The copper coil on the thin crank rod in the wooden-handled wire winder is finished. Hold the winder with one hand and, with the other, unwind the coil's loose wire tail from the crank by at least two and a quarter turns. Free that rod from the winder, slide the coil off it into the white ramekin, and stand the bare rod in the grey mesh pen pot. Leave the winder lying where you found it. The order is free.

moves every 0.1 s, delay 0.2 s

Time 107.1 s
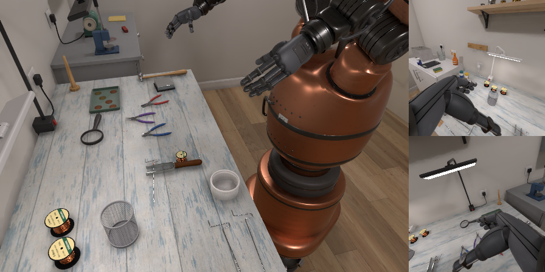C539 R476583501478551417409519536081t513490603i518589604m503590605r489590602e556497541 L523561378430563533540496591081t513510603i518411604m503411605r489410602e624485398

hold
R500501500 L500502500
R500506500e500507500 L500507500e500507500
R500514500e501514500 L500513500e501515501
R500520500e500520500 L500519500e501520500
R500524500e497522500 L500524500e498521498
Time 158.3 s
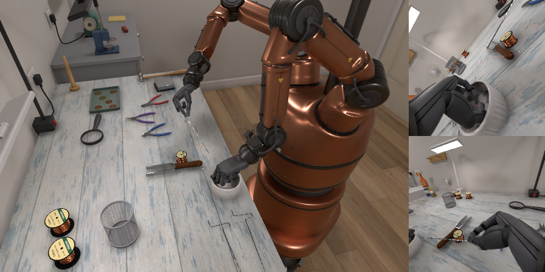C539 R481639452527559424405507471000t513536604i514544605m505537556r492535549e528575552 L512661391486599495593515533011t514478590i514444592m505464562r492467556e552544414

L500474500t500496499i501506498m500500499r500500499
L500480499t500496500i500504500m500499500r500499500
L500487500t500500501i500501500
L500493500t500498500i500502500m500500499r500500499
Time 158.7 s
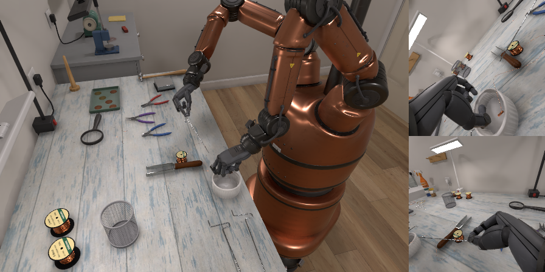C539 R481639452527559424405507471000t513536604i514544605m505537556r492535549e528575552 L512651391486599495593515533014t514480590i514443591m505464562r492467556e560537414

Lt500501500i500501500m500500501r500501500
Lt500498499i500504499m500500499r500500499
Lt501500500i500501500m500500501r500500501
L499499500t500499500i500499500
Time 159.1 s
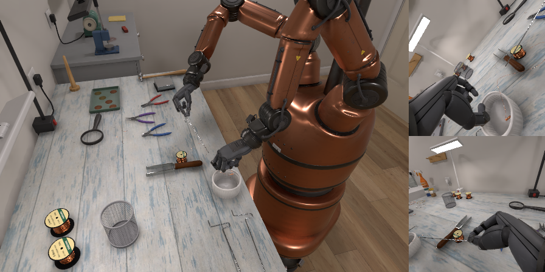C539 R481639452527559424405507471000t513536604i514544605m505537556r492535549e528575552 L512647391486599495593515533010t514477590i515446591m505463562r492466555e563534414

L499494502t500499501
L498488504
L496479508502500501500t500499500
L494472513503500502500
L490474523505499503500
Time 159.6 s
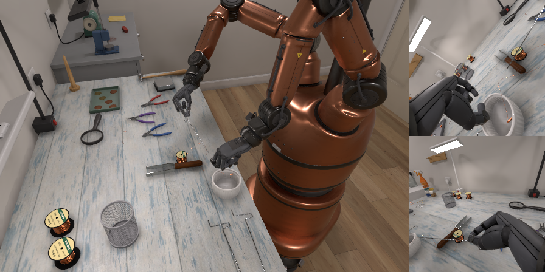C539 R481639451527559424405507471000t513536604i514544605m505537556r492535549e528575552 L511645392486599495593515533009t514476591i515446591m505463562r492466556e565532415

L485482533506499504500
L480491540507499505500e498499521
L479498544508499505500e491504524
L479500546508499505500
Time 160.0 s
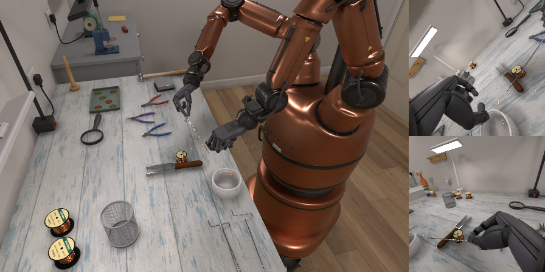C539 R481639452527559424405507471000t513536604i514544605m505537556r492535549e528575552 L506634404480598504592517536009t514476590i515445591m505463562r492466556e572527421

L479500545508499505500
Rt501505498 L479500545508499506500
L479502544508499505500
L481506538505499504500
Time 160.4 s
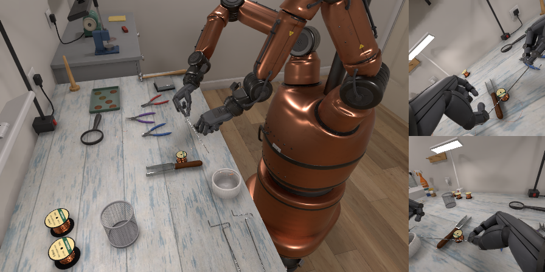C539 R481639452527559424405507471000t513536604i514544605m505537556r492535549e528575552 L496634424473595515590519539009t514476590i515445591m505463562r492466556e567530431

L483511530503499502500
L488511521
L492509513
hold
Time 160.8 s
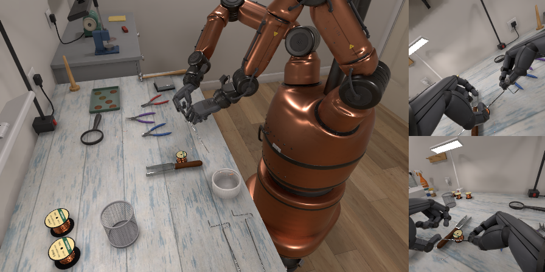C539 R481639452527559424404507471000t513536604i514544606m505537556r492535549e528575552 L489637439469593521588521542009t514476590i515445591m505463562r492466556e563534438

hold
hold
L500500500
hold
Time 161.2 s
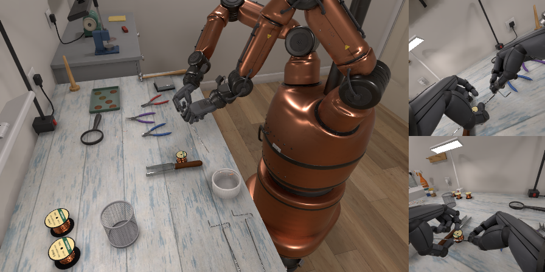C539 R481639452527559424404507471000t513536604i514544606m505537556r492535549e528575552 L486639442469593521588520542009t514476590i515445591m505463562r492466556e561536441

L499503501501500501500
L499505501
L498508501502499501500t500497499i500503499m500500499r500500499
L497509502502498501500t501500500i500501500m499500500r500500499
L497509502502498501500t500497499i500502499m500500499
